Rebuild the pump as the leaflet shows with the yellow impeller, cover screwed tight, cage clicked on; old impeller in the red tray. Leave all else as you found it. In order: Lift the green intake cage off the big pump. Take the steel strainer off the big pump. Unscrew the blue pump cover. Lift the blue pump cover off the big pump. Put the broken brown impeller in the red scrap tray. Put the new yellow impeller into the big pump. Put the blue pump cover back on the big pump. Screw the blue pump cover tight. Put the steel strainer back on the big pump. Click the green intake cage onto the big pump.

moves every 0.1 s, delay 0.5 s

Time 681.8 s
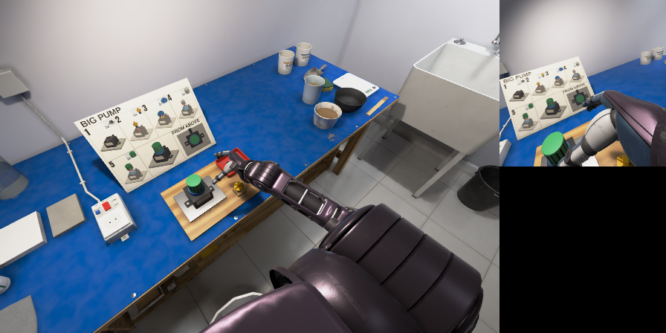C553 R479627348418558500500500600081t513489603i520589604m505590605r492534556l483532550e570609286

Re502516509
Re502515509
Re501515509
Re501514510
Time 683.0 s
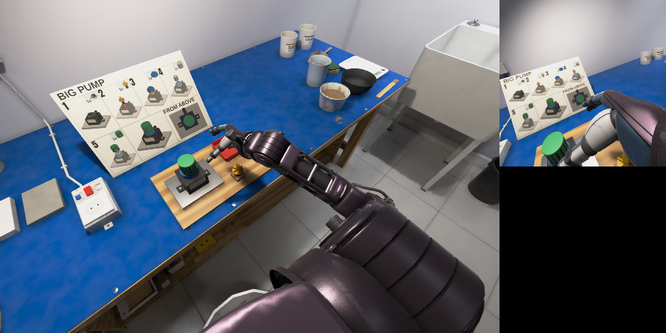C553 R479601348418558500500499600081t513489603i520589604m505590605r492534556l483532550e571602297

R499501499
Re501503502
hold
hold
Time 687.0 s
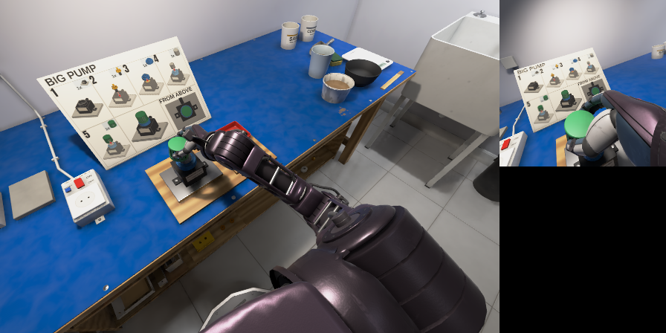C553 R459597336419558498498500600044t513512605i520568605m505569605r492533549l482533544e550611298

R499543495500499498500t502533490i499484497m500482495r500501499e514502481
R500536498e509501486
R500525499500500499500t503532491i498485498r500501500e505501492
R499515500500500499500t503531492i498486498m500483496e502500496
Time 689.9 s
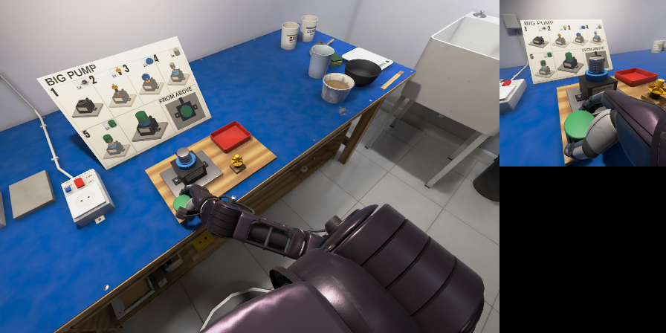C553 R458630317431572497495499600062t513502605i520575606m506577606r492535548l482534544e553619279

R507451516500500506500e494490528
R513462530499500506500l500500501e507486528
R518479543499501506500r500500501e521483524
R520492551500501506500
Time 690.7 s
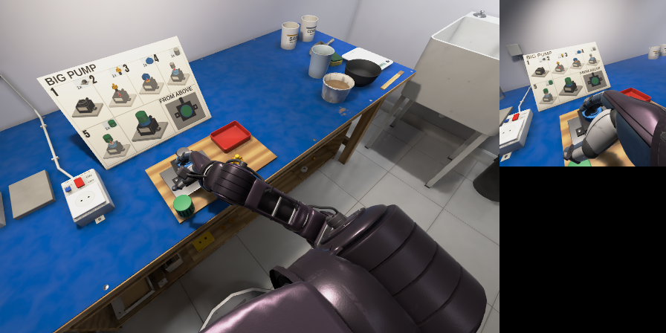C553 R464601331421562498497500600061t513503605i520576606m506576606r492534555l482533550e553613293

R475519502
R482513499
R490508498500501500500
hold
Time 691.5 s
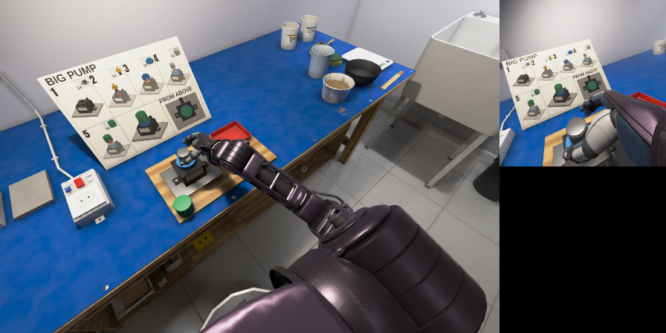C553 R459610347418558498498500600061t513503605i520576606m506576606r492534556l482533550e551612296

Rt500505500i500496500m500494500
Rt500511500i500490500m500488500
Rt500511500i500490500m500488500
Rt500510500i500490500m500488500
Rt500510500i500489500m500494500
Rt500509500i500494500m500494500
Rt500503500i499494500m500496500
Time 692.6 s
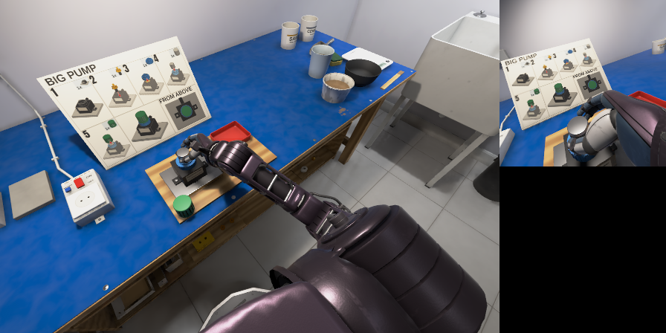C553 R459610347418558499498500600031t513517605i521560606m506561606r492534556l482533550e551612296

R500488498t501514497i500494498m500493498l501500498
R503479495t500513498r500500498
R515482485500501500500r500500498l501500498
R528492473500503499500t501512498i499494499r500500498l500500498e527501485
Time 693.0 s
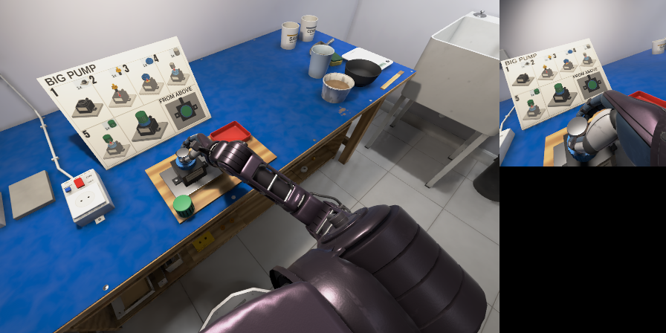C553 R459610347418558499498500600030t513516605i520559606m505559605r492534555l482533549e551612296

R534505466500504499500e535503472
R533515467500505499500t501513497r500500498l500500498e534504463
R524527475500505499500e527505459
R515537484500504499500e517506461
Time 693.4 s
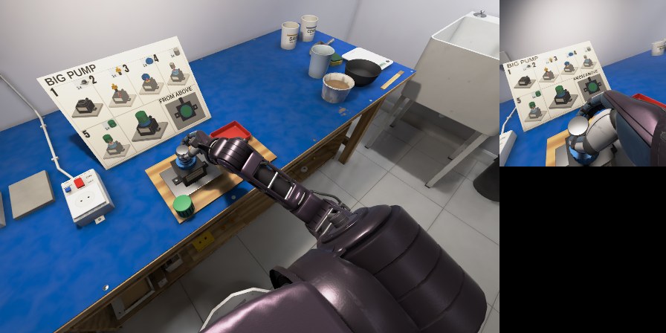C553 R460605345418557499499500600029t512517604i520558605m505559605r492533552l483533547e552611296

R506540492500504499500r500501498l500501499e507507468
R502538496500503499500
R499529499500502499500
R499520499
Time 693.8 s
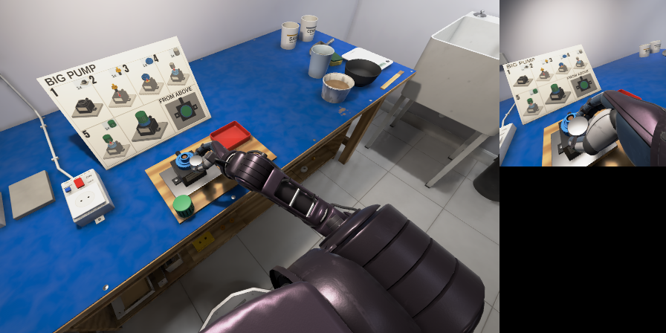C553 R474610332419559505506500600029t512517604i520558605m505559605r492533549l482533544e565613283

R499510499r499501499l500501499
R500503500500501500500
hold
hold
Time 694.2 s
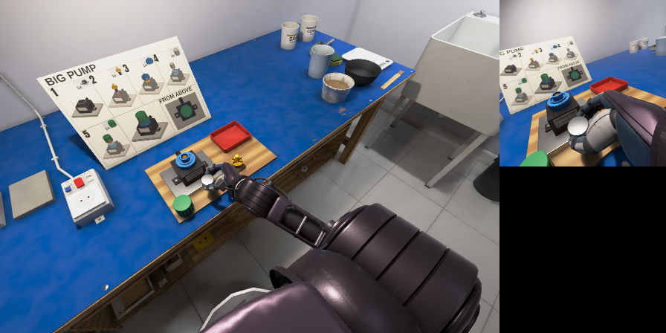C553 R476623330420559508510500600029t512517604i520558605m505559605r492534548l482534544e567615272

hold
R498504500500500498500
R498508500500500497500
R498509500500500497500
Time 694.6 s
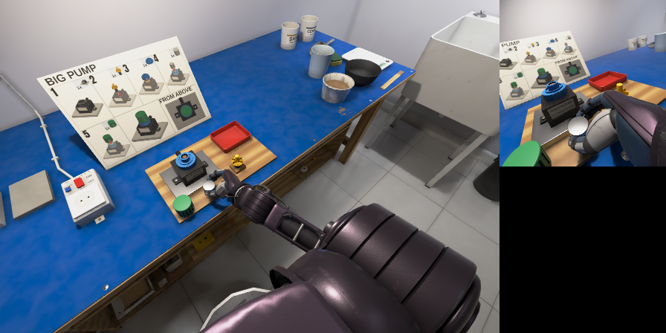C553 R476627330420559509511500599029t512517604i520558605m505559605r491535547l482535543e566616270

R498507500500500497500
R498504500
hold
hold
hold
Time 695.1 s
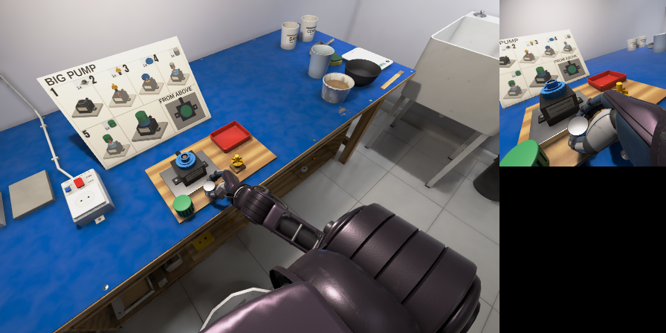C553 R476629331422562509511500599029t512517604i520558605m505559605r491535547l482535543e565616270

Rt500506499i500497500m500497499r500501500
R499499499t500501500i500499500m500499500r500500499
Rt500498500i500502500m500502500r500499500
Rt500496500i500504500m500504500r500499500
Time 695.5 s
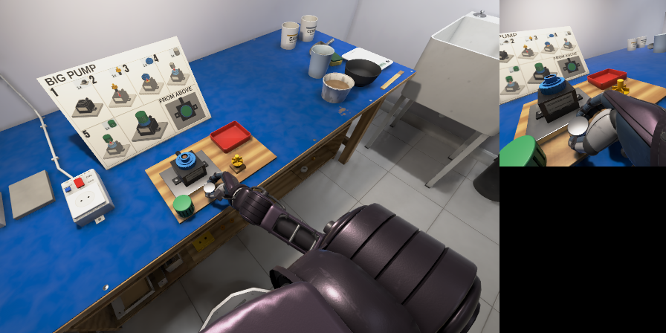C553 R476631331423563509511499599029t512517604i520558605m505559605r491535547l482535543e564617270

R500499500t500490500i500512500m500512500r500500501l500499501
R500497500t500480500i500521500m500522500r500501504l500498504
R499489500500497497500t500484500m500518500r500499504l500499503
R498479501501494494500t501491499r500499503l501498503
R497470502501490491500r500499505l501499504
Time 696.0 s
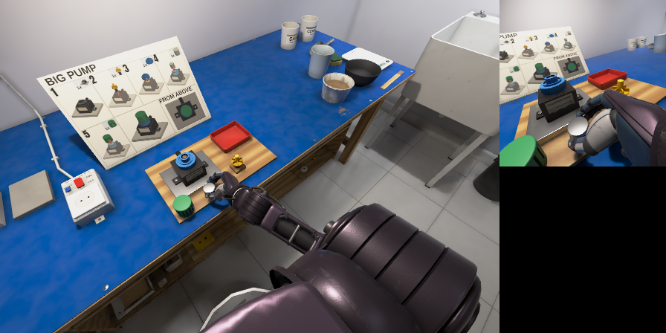C553 R476631331423563509511499599034t512515604i520560605m505561605r492534547l482535543e564617270

R496465502501487489500e505480551
R495467503501485487500
R495471504501485486500
R491474504500488486500t500500501r500500501l500500501e490472551
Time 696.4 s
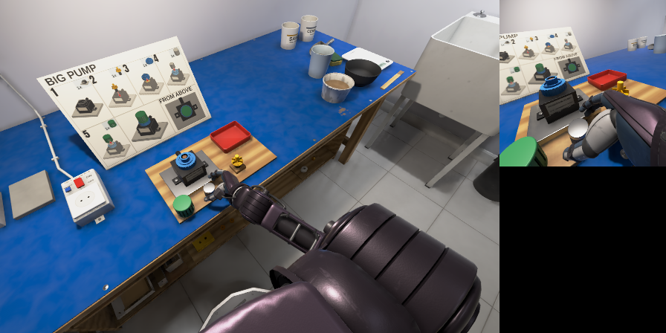C553 R476628331425565507508499600070t512498605i520580606m505580606r492534550l482534546e565615275

R488476504499491486500e490456561
R487482504499496487500e492440564
R492490505499502490500e495432556
R493494505498506492500e491431546
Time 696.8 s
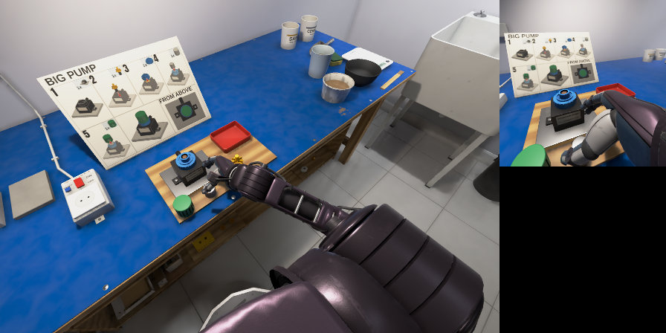C553 R474613332438578494487497599071t513498604i520581605m505582606r492534555l482532549e565607295

R495496505498507493500e486432537
R494497506498509493500e478433530
R494498505498510493500e473438523
R493497506498511492500e466444516
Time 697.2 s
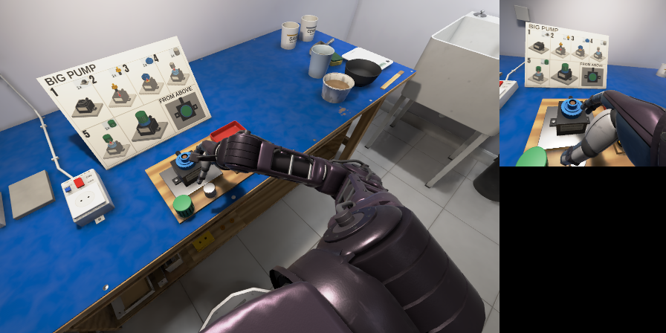C553 R471606333452587490480501598072t513497605i520581605m505582606r492534555l482532550e561585319

R492498507498513491500
R491499507499515490500
R490501507499516490500e451452501
R490500508499517491500e452457496
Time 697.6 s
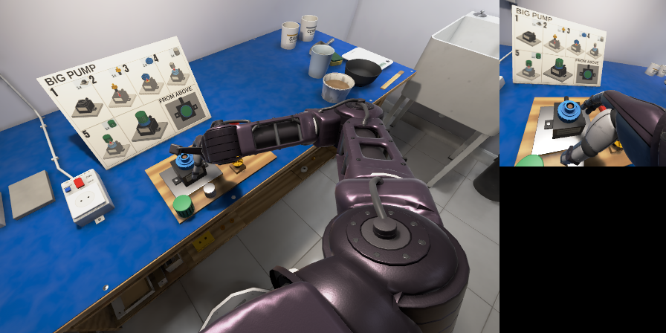C553 R469606335460591493492505600071t513498605i520581605m505582606r492534555l482532550e552558333

R490500507498517491500e457471493
R491500506498517491500e459479491
R490501506499517491500e459484489
R490501506499517491500e459487487
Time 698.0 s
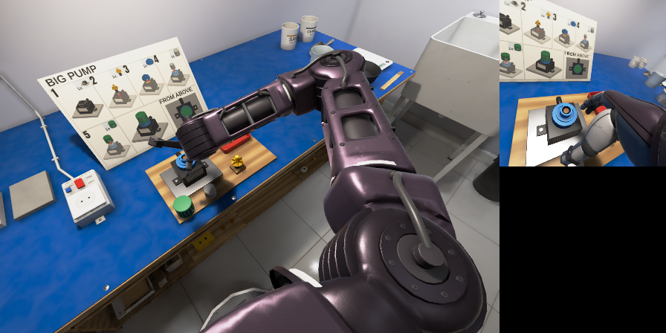C553 R466606339471596497513507599071t513498605i520581605m505582606r492534555l482532550e534540335

R489502506498516490500e460490485
R490504506498516491500e461495484
R491511506498514492500e466504486
R493517504499511494500e472511489
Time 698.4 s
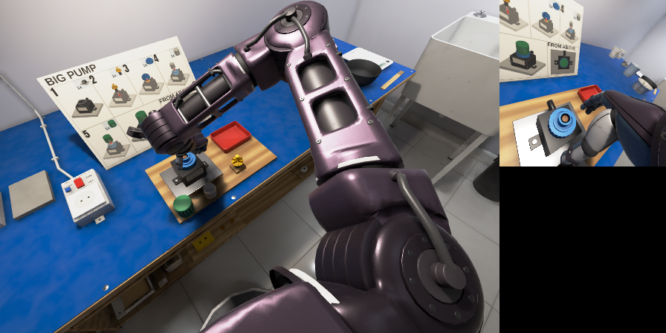C553 R462606342483598501538506592071t513498605i520581605m505582606r492534555l482532550e517529331

R496521501500506497500e483516495
R499520500e490514498
R500513499e497509500
R500506498
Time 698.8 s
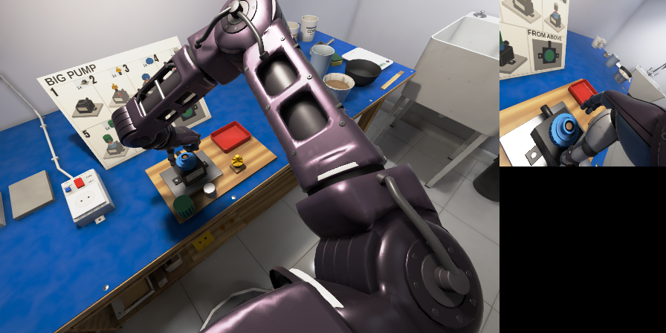C553 R459608346496600501559502581071t513498605i520581605m505582606r492534555l482532550e501527325

R500502499500500500500
R500500499
hold
hold
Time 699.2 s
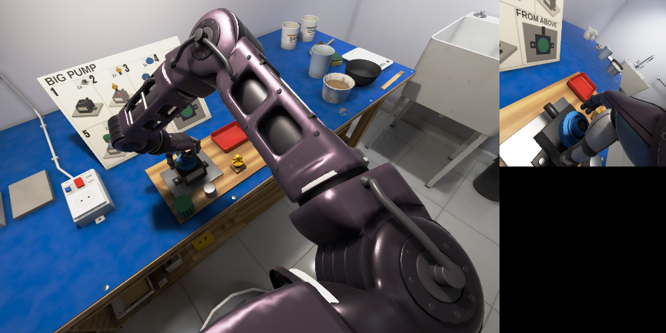C553 R458616347500600500565500576071t513498605i520581605m505582606r492534555l482532550e496533324

hold
hold
R500499498
hold
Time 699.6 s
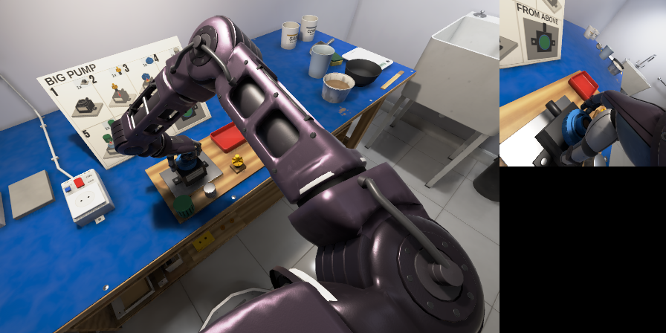C553 R458617346500600500565500576071t513498605i520581605m505582606r492534555l482532550e496533324

hold
Ri500499500m500499500
Rt500510500i500488500m500489500
hold
Rt500509500i500489500m500489500
R500499498t500501500i500501500m500500499
Rt500508500i499496500m500495499r500500499l500501499
Rt501527496i498486499m500486497r500500498l500500498
Rt503543487i498476496m499477494r500500497l501500498
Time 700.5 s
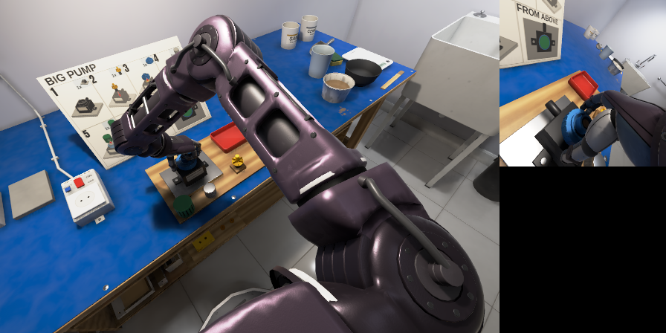C553 R458617346500600500565500576057t513504605i520573606m505574606r492534555l482532550e496533324

Rt503542487i498476496m499477494l501500498
R500499499500487500500t504544484i498472494m499473492r500500498l501501498
R500499499500467500500t504542484i497473494m500474492r500500498
R500499499500453500500t502537488i498477496m501478494r500500498l500500498
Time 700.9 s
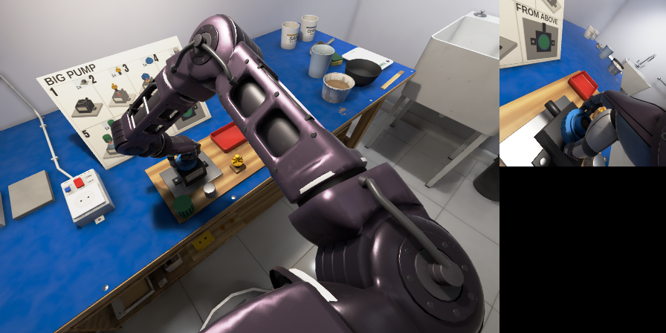C553 R458617346500600500565500576050t513510605i520572606m505572605r492534554l482533549e496533324

R499499499500448500500t497529493i499482498m502483496r500500498l500500498e537495515
R498499498500447500500t494520496i500487499m503488498r500500498e551511521
R498499498500448501500t494514498i500490499m502491499r500500498l500500498e561525522
R499499498500448501500t498510499i499493500m502492499r500501498e564529517
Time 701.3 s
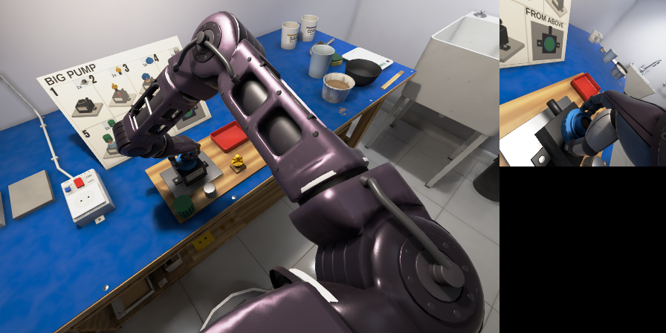C553 R458617346500600500548500588048t517510605i520571605m503570605r492534552l483533547e499531325

R500498498500448501500t502507500i499495500m501494499l500501498e555525509
R501498498500448500500i499496500l500501499e544514504
R501499498500448500500t504516499i499492500m500491499r500501500
R500500498500456501500t504529495i498486498m500485497l500501501
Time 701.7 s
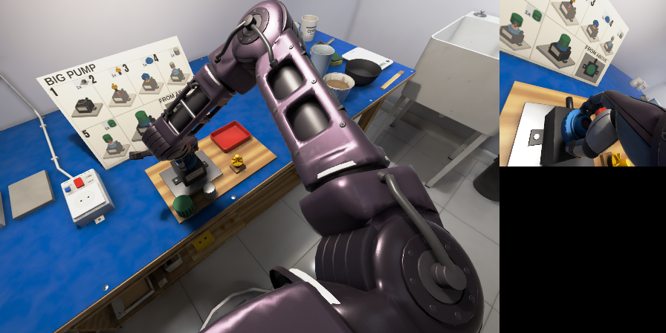C553 R457617346500600499466501594050t510508604i521570605m505571605r492533549l482533544e518534332

R500499498499468501500t505543487i498477496m500477494e496484498
R500499498499476500500t505545485i498476495m500476493r499501499l500501500
R499499499501479500500e496496499
R499499500501479500500t505538489i497480496m500479494l500500499
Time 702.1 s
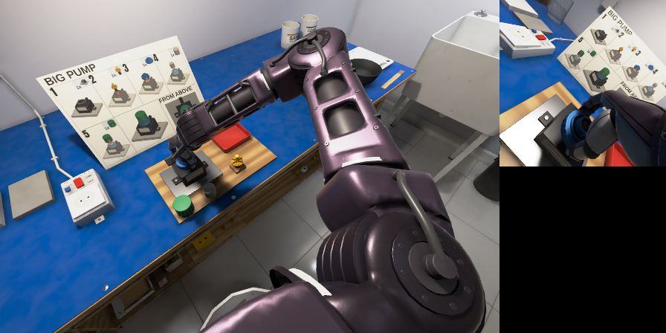C553 R458619346501600500415501553051t511507605i520570606m505571605r492535548l482534543e536541335

R499499499500474500500t505531493i497485498m500484496e517537503
R499499499500468500500t504523496i497489498m500488497r500501499
R500498499500463500500t502515498i498493499m500492498
R500499499500457500500t500511499i499495500m501494499
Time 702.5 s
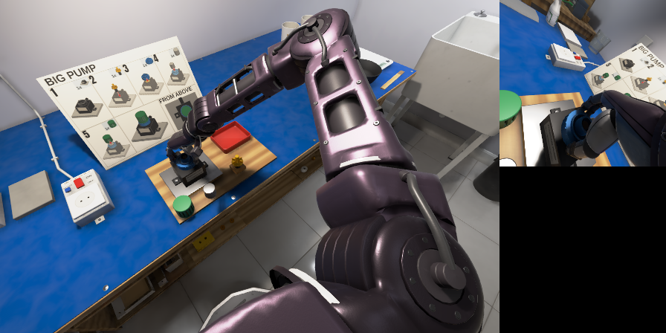C553 R458617346501600500401501516049t511508605i521569605m505570605r491536548l482535544e534534334

R500499498500451500500t498509500i499495500m501496500
R500498498500448500500t497510500
R500499498500450500500t498519498i499491499m500492498r500499501e451507494
R499499498500467500500t500531494i498485498m500486496l501500501
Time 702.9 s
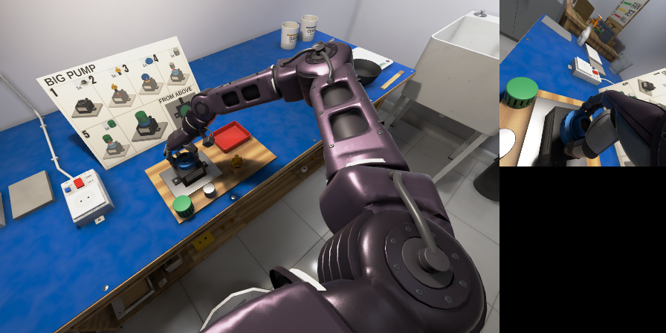C553 R457617346501600500404501473050t515507605i520569605m505569605r491536547l481535543e537549335

R499498499t502545486i498478496m500479494
R500498499500497500500t502546484i498478495m500479493
Rt501543487i498479496m500480494r500501499l500500499
Rt501537490i497481497m500482495
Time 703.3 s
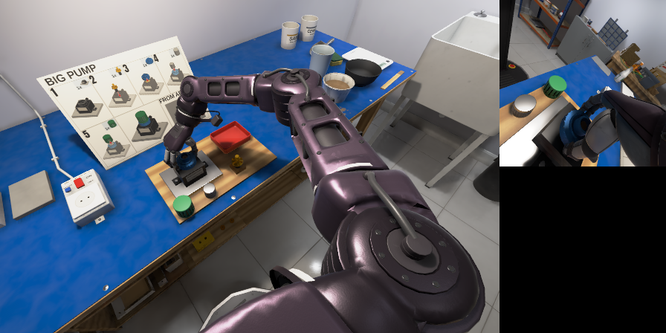C553 R458617346500600500450499413051t514506605i520569605m505569605r491536547l482535543e522556334

R499498498501500499500t500521497i498490499m500490498
Rt500502500i500499500m500499500r500499501l500500501
Rt500498500i500502500m500502500
Rt500497500i500504500m500504500
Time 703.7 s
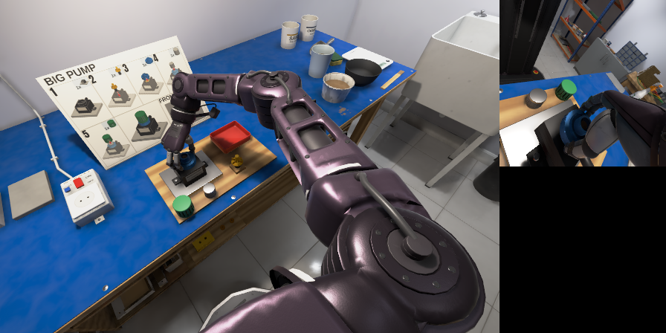C553 R458617346500600499455499411049t514508605i521569605m505569605r491536548l482535544e518556333

R500499499t500493500i500509500m500509500r500500501l500500501
Rt499493500i499509500r500500503l501499502
Rt499496500i499505500r500499503l500499502
Rt499500500l501498504
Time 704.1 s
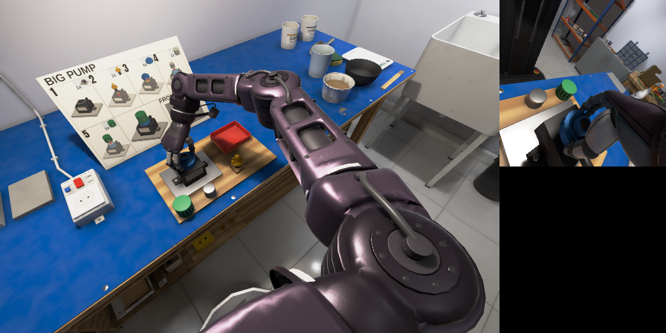C553 R457616346500600500455500411053t514505605i521570605m505570605r492535548l482535544e518556333

R500500499500509500500r500500502
R500500499500529500500r500500502l501499503e530495506
R501500499501545500500
R501499499501552500500r500500502e547484504
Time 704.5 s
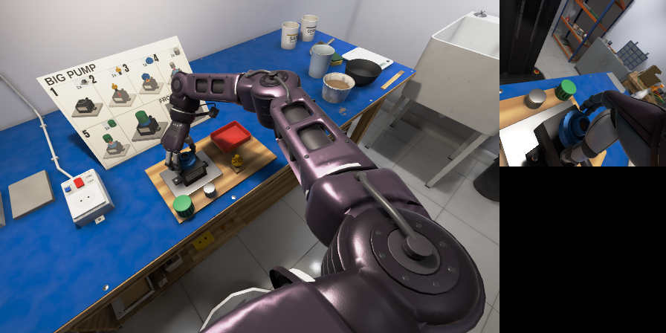C553 R458616346500600500455500411069t514498605i520579606m505578605r492535550l482534545e518556333

R500498499500549501500l500500501
R499498498500543501500r500500502e521474501
R499499498500539501500
R499499498500533501500t500501500
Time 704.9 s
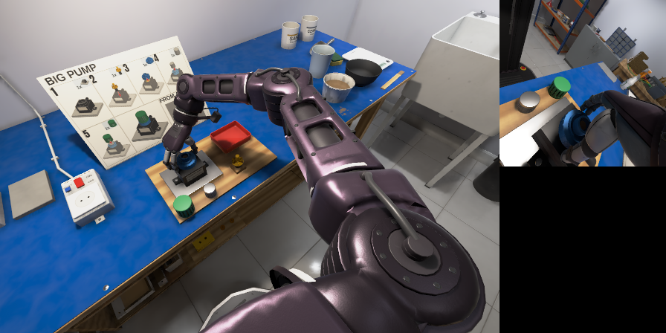C553 R458617346501600500427501432067t513499605i520579606m505579605r492535553l482533549e528554335

R500499498500527501500r500499501
R500499498499523500500e492477497
R500499498499522500500e502502500
R500500498500523500500e512521502
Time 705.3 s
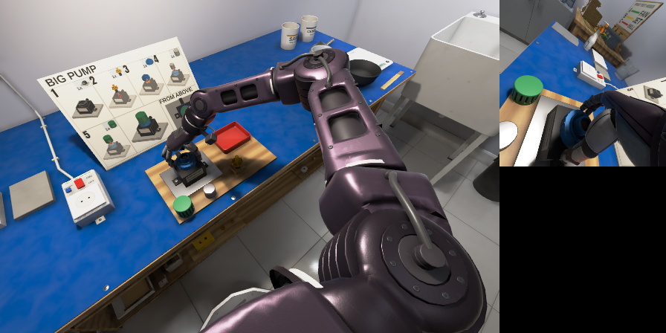C553 R457618346501600500400501490067t513499605i520579606m505579605r492534555l482533550e537544335

R500499500501533500500
R500499500501544500500
R499498500501551500500
R498499499501553500500e474511501
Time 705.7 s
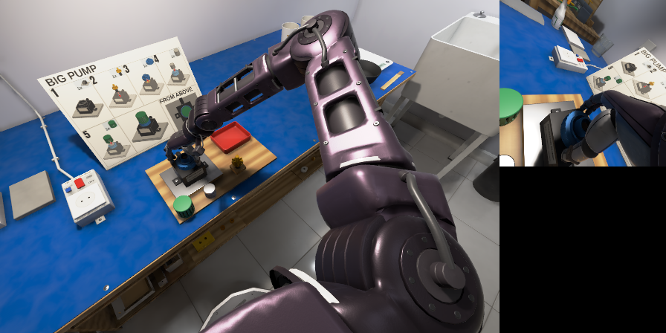C553 R458617346501600499404501529066t513500605i520579606m505579605r492534556l482533550e535536335

R498500499500552500500e462502499
R499500499500552500500
R500500498500552499500
R501501498500552499500e438464483
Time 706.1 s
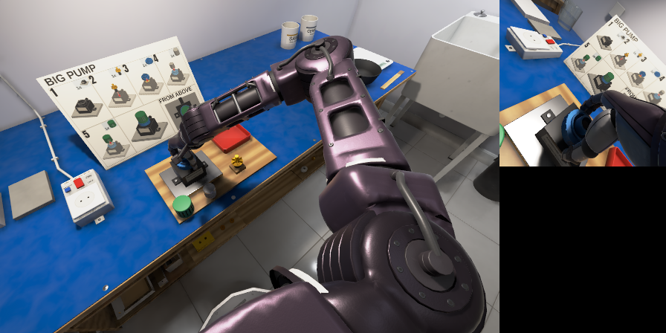C553 R458617346501600499433501574066t513500605i520579606m505579605r492534556l482533550e535545335

R500498500501552498500e437462477
R500497500501552498500e445475474
R499497499500536499500e465487481
R499497499500516500500
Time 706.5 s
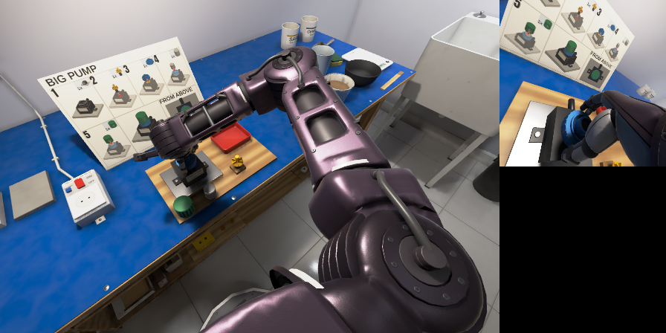C553 R457618346499600499501501600066t513500605i520579606m505579605r492534556l482533550e519546334

hold
hold
hold
Rt499508500i500491500m500491500
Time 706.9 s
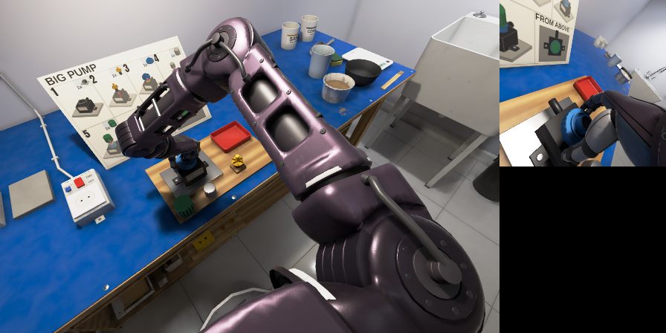C553 R458616347500600500564500576066t513500605i520579606m505579605r492534556l482533550e498534325

Rt499510500i500489500m500489500
Rt500507500i500495500m500493500
Rt500506500i499499500m500498499r500500499
Rt501523497i499491500m500490498r500500498l500500498
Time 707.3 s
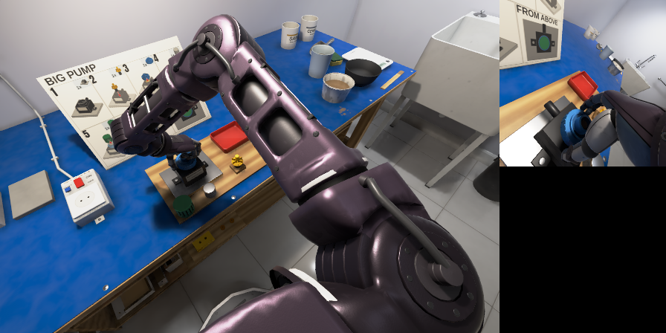C553 R458616346500600500565500576066t513500605i520579606m505579605r492534556l482533550e497533324

Rt503540489i498481497m500481495r500500497
R500500499501493500500t504543486i498477496m500478494l501500498
R500500499501474500500t504544483i498473494m500473492r500500498l501501498
R500499499500456500500t504542484i498474495m500474493r500500498
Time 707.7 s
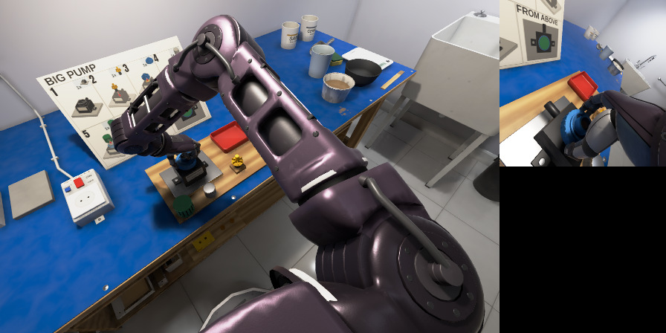C553 R458616346500600500565500576053t513507605i520573606m505573605r492534555l482533550e497533324

R500499499499449500500t503538487i499478496m500478494r500500498l500500498
R500499498500448500500t502531492i499483498m499482496r500500498l500500498e545504518
R500499498500448500500t501523496i499488499m500487498r500500498e556520521
R499499498500449501500t500513499i499493500m500492499r500500498l500500498e561528518
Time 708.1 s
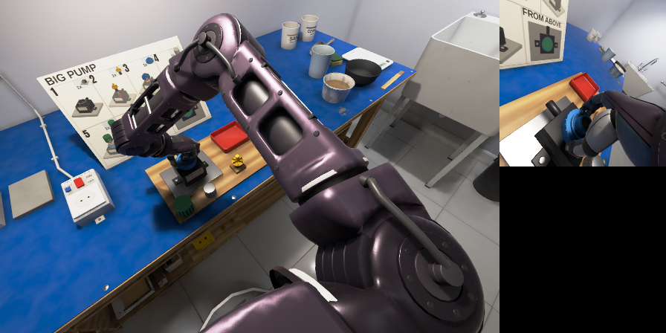C553 R458616346500600500552500585049t513510605i520571605m505572605r492533553l483533547e499532325

R500499499500449501500t500503500i499497500m501496500r500500498e558527512
R500499499500449501500t501500500i500499500m500498500r500501499l500501499e549520506
R500499499500451500500t501503500i500498500m500497500r500502501l500501501e533507501
R500500498500455500500t501514499i500494500m500493499r500501502l500500502e519498499
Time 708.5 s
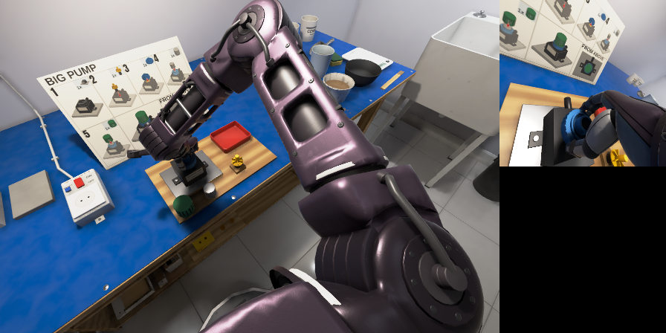C553 R458616346501600500480501598049t513509605i520571605m505571605r492533550l482533545e517532332

R500500498499464500500t502530495i499485499m500485497
R500499499499471501500t504544486i498477496m500477494r499500500
R499499500500476501500t504546483i498475495m500475492r500501498l500501499e497496500
R499499500501476500500t504544484i498477495m500476493e506516502
